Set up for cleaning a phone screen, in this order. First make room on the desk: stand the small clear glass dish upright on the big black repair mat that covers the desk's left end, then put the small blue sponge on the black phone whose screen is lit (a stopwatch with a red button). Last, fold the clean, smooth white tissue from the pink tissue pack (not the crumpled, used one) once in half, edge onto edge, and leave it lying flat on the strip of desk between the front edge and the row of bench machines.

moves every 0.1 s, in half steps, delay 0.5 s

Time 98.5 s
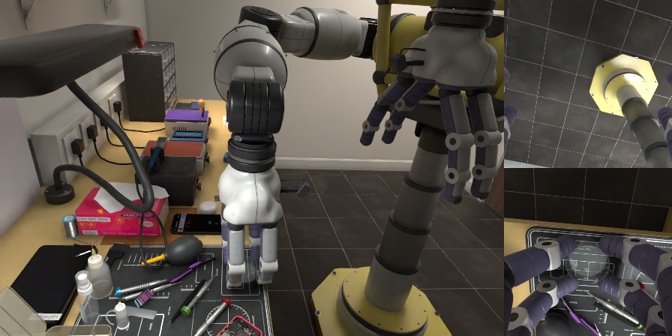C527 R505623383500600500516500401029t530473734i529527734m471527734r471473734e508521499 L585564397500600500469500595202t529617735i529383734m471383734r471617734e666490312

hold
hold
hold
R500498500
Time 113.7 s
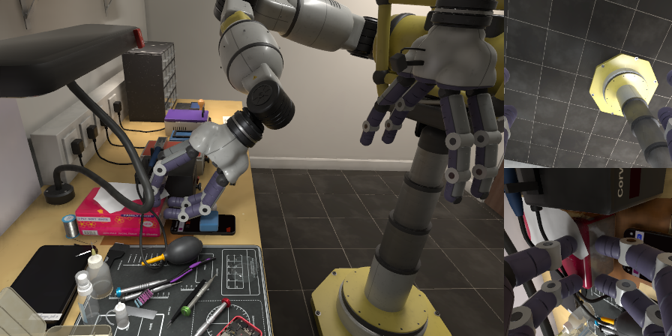C527 R457611421430570489571571497024t529473734i529523733m471523733r471478733e491503535 L585564397500600500469500595202t529617735i529383734m471383734r471617734e666490312

R500492500t500505498
R491492499
R482496499t500501500
R479500499t500498501
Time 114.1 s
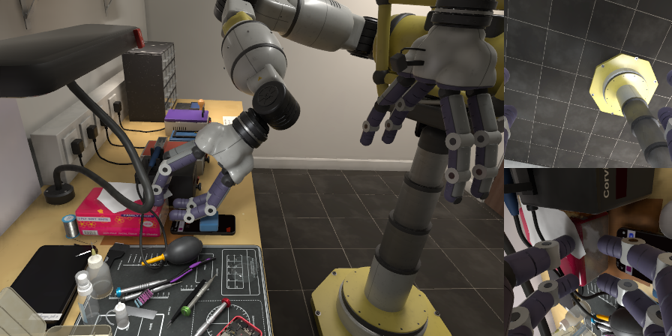C527 R460611422429570489571571497028t529471736i529525734m471525735r471474734e491503535 L585564397500600500469500595202t529617735i529383734m471383734r471617734e666490312

R479500499
R487500499
hold
hold
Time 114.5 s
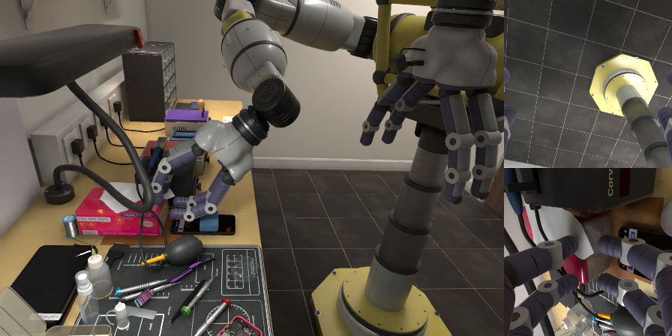C527 R459609421430570489571570497024t529476734i529525734m471526735r471474734e491503535 L585564397500600500469500595202t529617735i529383734m471383734r471617734e666490312

hold
R502498501t500506500i500495500m500495500r500505500
R504496500
R504496500t500506500i500495500m500494500
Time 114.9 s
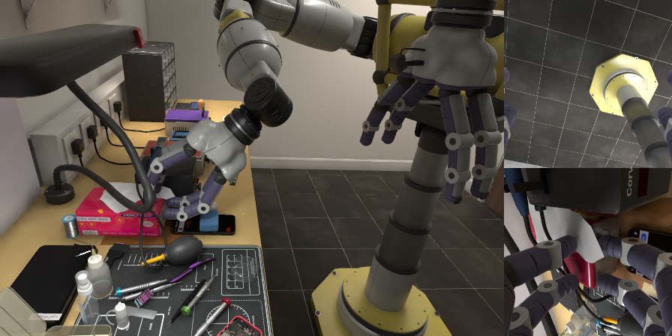C527 R455609421430571489571570497025t529474735i529525734m471526735r471474734e490503536 L585564397500600500469500595202t529617735i529383734m471383734r471617734e666490312

R504496500t500506500i500495500m500494500r500505500
R504496500t500506500i500495500m500494500r500505500
R503496499t500506500i500495500m500494500r500505500
R503496499t500506500i500495500m500494500r500505500
R503496499t500506500i500499500m500494500r500505500
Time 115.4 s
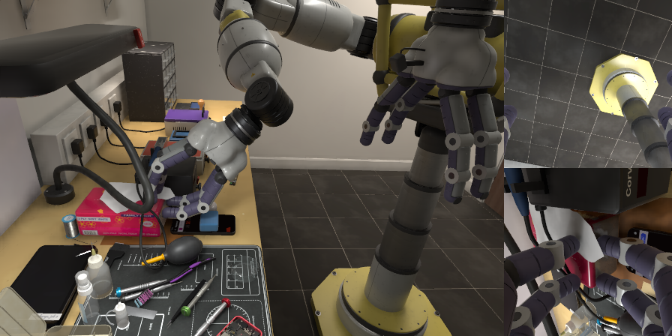C527 R456609421430570488571570497018t529479735i529522735m471522735r471477734e490503536 L585564397500600500469500595202t529617735i529383734m471383734r471617734e666490312

R504496500t500506499m500494499r500505500
R504496500t500507499i500501500m500498500r500505500
Rt500505499r500505500
R503500499r500506500
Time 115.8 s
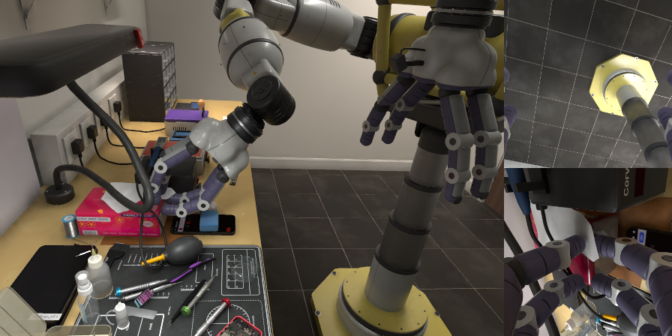C527 R457608421430570488571570497005t529486735i529517735m471516735r471483734e490502536 L585564397500600500469500595202t529617735i529383734m471383734r471617734e666490312

R520496498t500501499m500500499r500507499e504490493
R539492497t500506497i500492497m500491496r500508496e507486488
R549484496t500514494i500480492m500479491r500518491
R550480497501500498500t500522490i500470486m500468485r500528485
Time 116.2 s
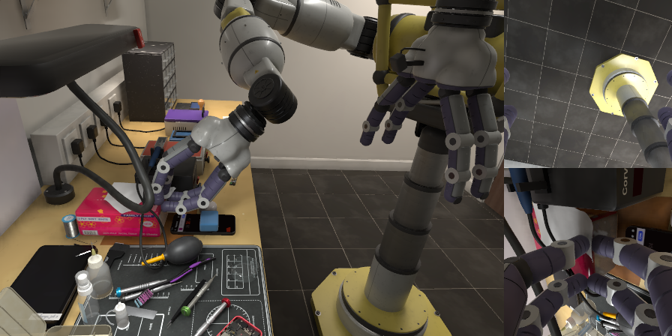C527 R457607421430570489571570497000t529491735i529517735m471511735r471487735e491502536 L585564397500600500469500595202t529617735i529383734m471383734r471617734e666490312

R555468498501500491500t500523488i500467484m500467483r500530483
R557456501501500482500
R552440503502498478500
R541426501502498473500r500530484
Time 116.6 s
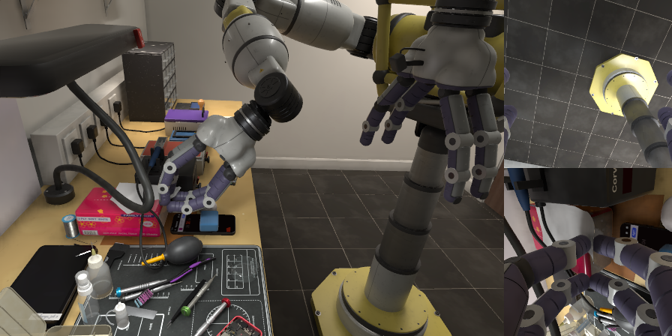C527 R462606421430570488571570497000t529492735i529517735m471513735r471491735e491500535 L585564397500600500469500595202t529617735i529383734m471383734r471617734e666490312

R525420501503498472500e499462537
R512416500503498472500e499466537
R504424500502498473500e499476532
R503442499501498479500e500484523
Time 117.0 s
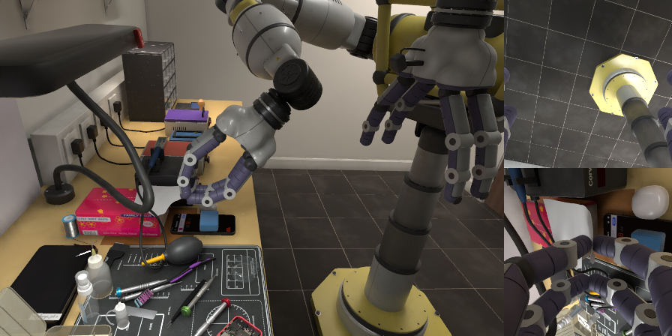C527 R474600421434574488575566497000t529494735i529517735m471510735r471491734e492496535 L585564397500600500469500595202t529617735i529383734m471383734r471617734e666491312

R500468500500500488500
hold
hold
hold
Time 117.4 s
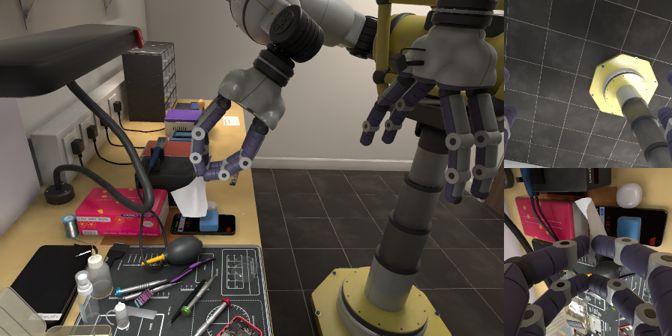C527 R481583421450585488586551500000t529494735i529517735m471510735r471491734e492488543 L585564397500600500469500595202t529617735i529383734m471383734r471617734e666490312

hold
hold
R500500523
R502500552
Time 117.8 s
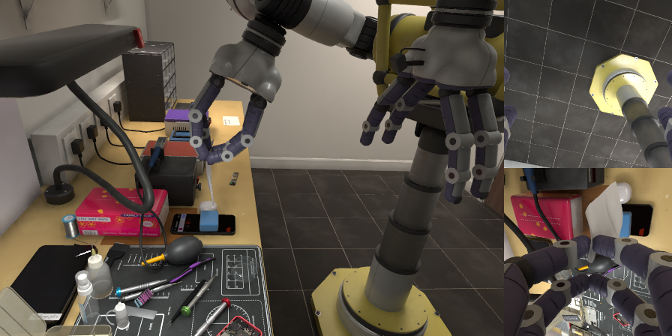C527 R482575421459590488591541501000t529494735i529517735m471510735r471491734e492486546 L585564397500600500469500595202t529617735i529383734m471383734r471617734e666491312

R502500583
R502500599e487494592
R502502606e490494599
R503502609e494500601
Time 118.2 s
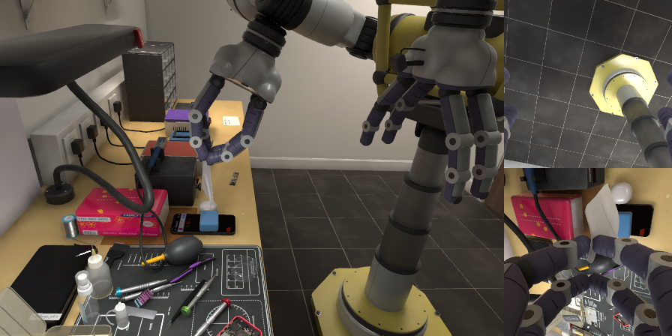C527 R482575421459590488591542501000t529494735i529517735m471510735r471491734e492486546 L585564397500600500469500595202t529617735i529383734m471383734r471617734e666491312

R503502609504500498500e498502601
R503502609
R504500607
R503502609
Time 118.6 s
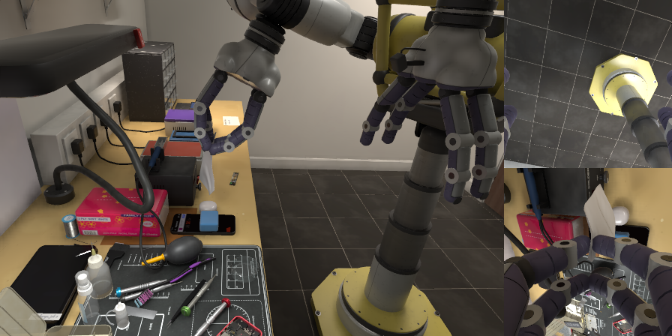C527 R483576437458590487590543500000t529494735i529517735m471510735r471491734e489486562 L585564397499600500470500595202t529617735i529383734m471383734r471617734e667491312

R503502609
R502502606e520512603
R503502609e526514604
R503504609e530522606
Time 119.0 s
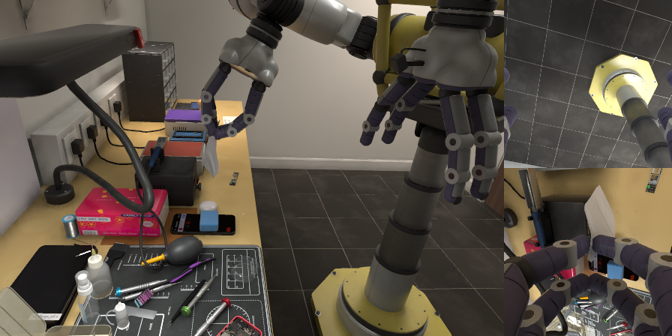C527 R483576461457589486590543501000t529494735i529517735m471510735r471491734e488486586 L585564397499600500469500595202t529617735i529383734m471383734r471617734e667491312

R500508593e528526589
R498514578e526526574
R498520566e524524561
R498524562
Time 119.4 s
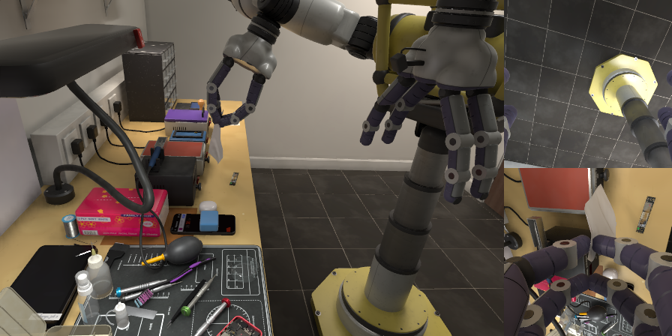C527 R484576484458590486590543501000t529494735i529517735m471510735r471491734e491491610 L585564397499600500469500595202t529617735i529383734m471383734r471617734e667491312

R497528559
R498530555
R508534542502502497500
R520540528501500494500
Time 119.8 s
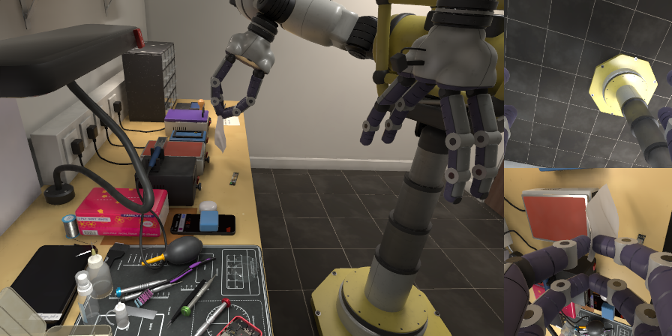C527 R484578505458590486591543501000t529494735i529517735m471510735r471491734e498497633 L585564397499600500469500595202t529617735i529383734m471383734r471617734e667490312

R530544516502500492500
R534544506502500492500
R536542503502500492500
R537540501501500491500e497502498
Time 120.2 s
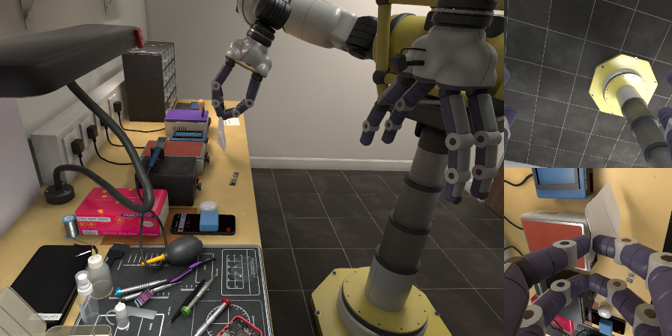C527 R484583518458590487591542501000t529494735i529517735m471510735r471491734e504504646 L585564397499600500469500595202t529617735i529383734m471383734r471617734e667491312

R537540501500498488500
R538538502501498487500
R537536504502498485500
R538532502500498484500
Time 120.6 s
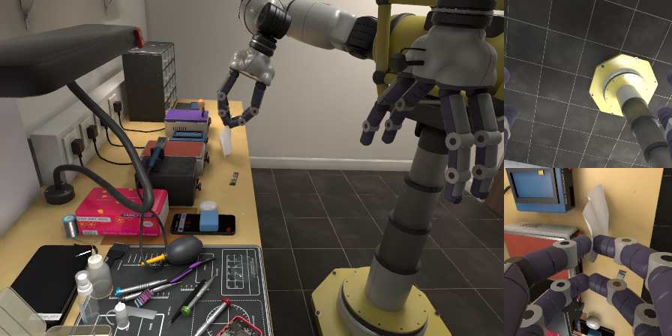C527 R490593522463592488593538502000t529494735i529517735m471510735r471491734e506509649 L585564397500600500469500595202t529617735i529383734m471383734r471617734e666490312

R536530503500498484500
R531526502501498487500
R518516501501500491500
hold
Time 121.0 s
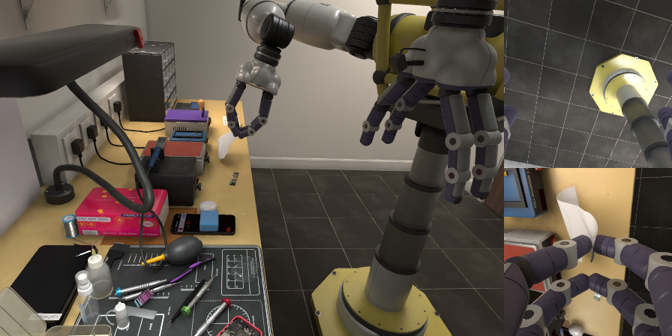C527 R498602523470595488595531503000t529494735i529517735m471510735r471491734e505510648 L585564397500600500469500595202t529617735i529383734m471383734r471617734e666490312

hold
hold
hold
R494502499499494502500
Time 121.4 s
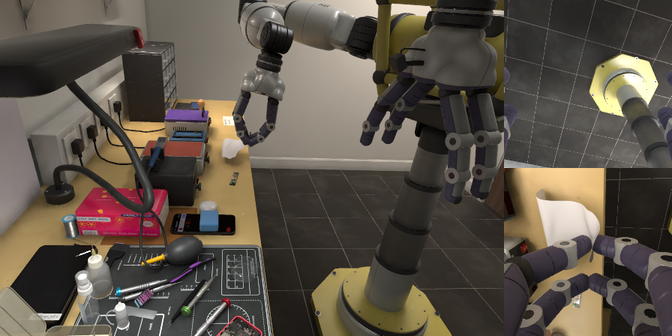C527 R507609523480597489598521504000t529494735i529517735m471510735r471491734e504512648 L585564397500600500469500595202t529617735i529383734m471383734r471617734e666490312

R485504498499486506500
R475506499498480511500
R470508496497476512500
R473508495497478512500
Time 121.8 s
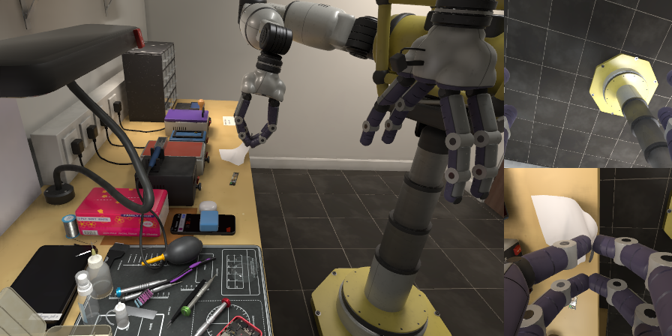C527 R507609523481598489598519504000t529494735i529517735m471510735r471491734e504513648 L585564397500600500469500595202t529617735i529383734m471383734r471617734e666490312

R475508495498484508500
R474512494499488502500
R472516493500490496500e500500500
R473518491501492494500e495494492
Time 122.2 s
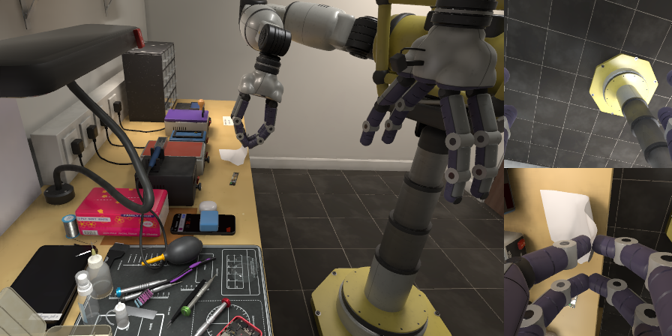C527 R504610523478597486596523513000t529494735i529517735m471510735r471491734e505514650 L585564397500600500469500595202t529617735i529383734m471383734r471617734e666490312

R472516488501494494500
R474518489501494494500
R478516489501492494500
R487510495
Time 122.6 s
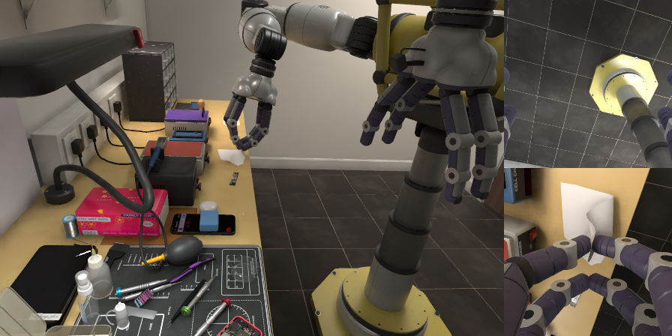C527 R498612521476595482592528526000t529494735i529517735m471510735r471491734e507516652 L585564397500600500469500595202t529617735i529383734m471383734r471617734e666490312

hold
hold
hold
R500502500498500508500i500468485r500529484
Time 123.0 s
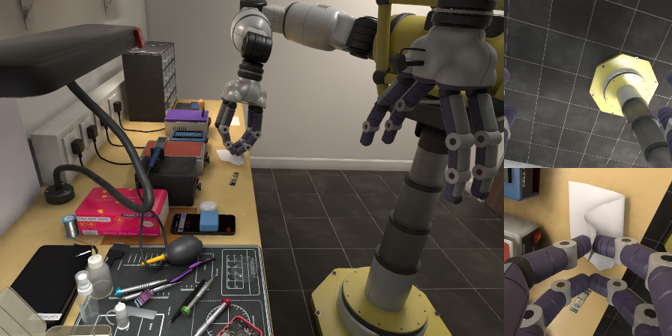C527 R492617519483597483592522532000t529494735i529517735m471510735r471491734e505515650 L585564397500600500469500595202t529617735i529383734m471383734r471617734e666490312

R500504500494500515500t500512492i500477489m500479489r500519489
R500506500490500520500t500494497i500495496m500499496r500499496
R499510502490500520500t500483500i500507500m500514500r500485500
R500516500491500523500t500482501i500511501m500516501r500484501
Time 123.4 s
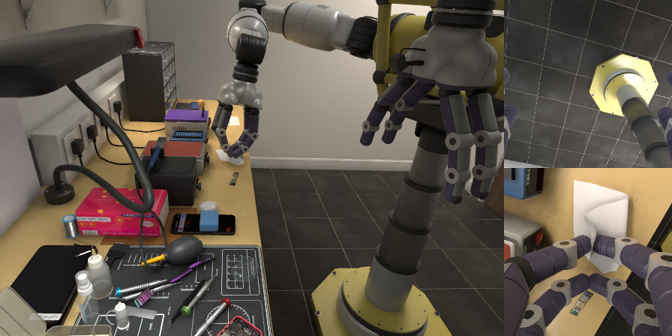C527 R491618518484597483592521534000t529494735i529517735m471510735r471491734e504515649 L585564397500600500469500595202t529617735i529383734m471383734r471617734e666490312

R502516501491498523500t500486502i500512502m500513502
R503512502490498520500t500496501i500506501
R500510500493500516500i500501500
R498508499495500509500t500501500i500501501
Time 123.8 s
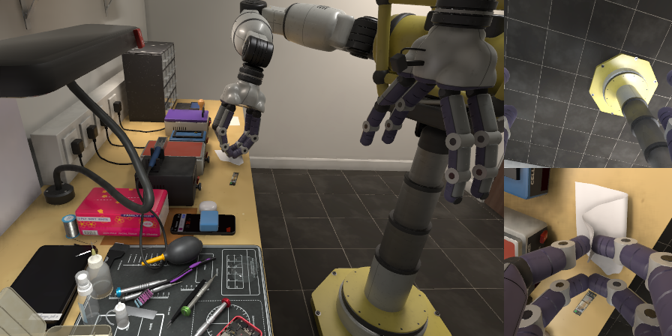C527 R490618518475595479589531533000t529491734i529515733m471510734r471490733e506517651 L585564397500600500469500595202t529617735i529383734m471383734r471617734e666491312

R498506499
R500504500i500504502
Ri500506503
hold
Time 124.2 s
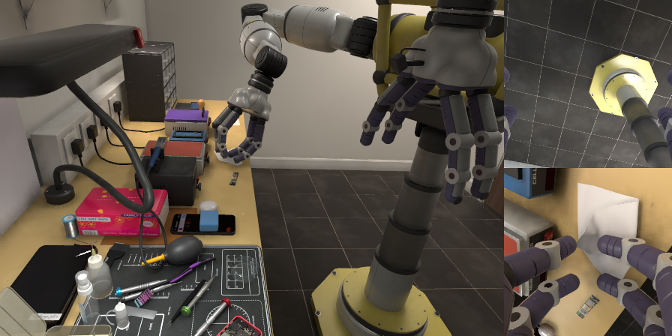C527 R489621518460588473583547531026t529473735i529525734m471525735r471474734e508522655 L585564397500600500469500595202t529617735i529383734m471383734r471617734e666491312

Ri500507503
R500502500i500508503
R502490501500500496500
R503474502501500491500i500508502
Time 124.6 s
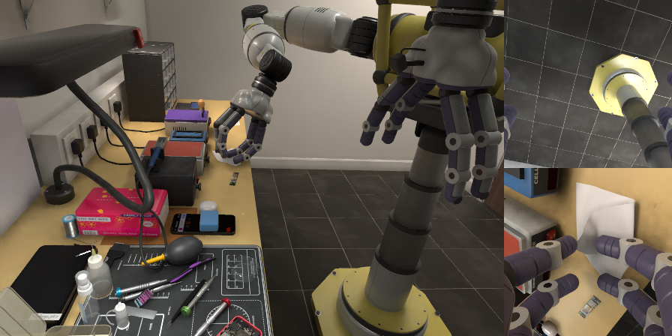C527 R489621517457585471581551530022t529474735i529522733m471525735r471474734e509523655 L585564397500600500469500595202t529617735i529383734m471383734r471617734e666491312

R499464502500500488500
R497458501500500488500i500498499
R498462499500500488500i500496499e507480504
R498466499501500491500i500496499
R498480499500500496500
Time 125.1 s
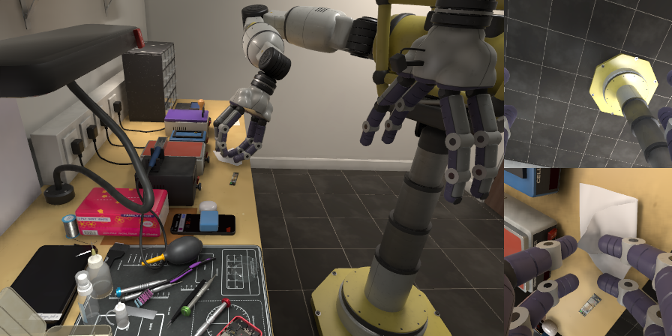C527 R489620517458586471582549530028t529474735i529528736m471526735r471474734e509522656 L585564397500600500469500595202t529617735i529383734m471383734r471617734e666491312

R498494499
hold
hold
R496510500500496507500t500506500i500494499m500495500r500506500
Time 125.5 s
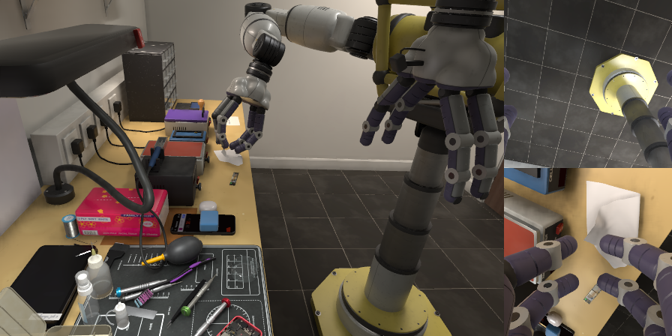C527 R490611518466589471585542530028t529474735i529528735m471526735r471474734e511519658 L585564397500600500469500595202t529617735i529383734m471383734r471617734e666491312

R491520499498492515500r500510500
R489526498497492517500t500506500i500494500m500495500r500505500
R491526499498494515500t500505500i500495500m500495500r500505500
R492524498i500495500m500495500r500503500
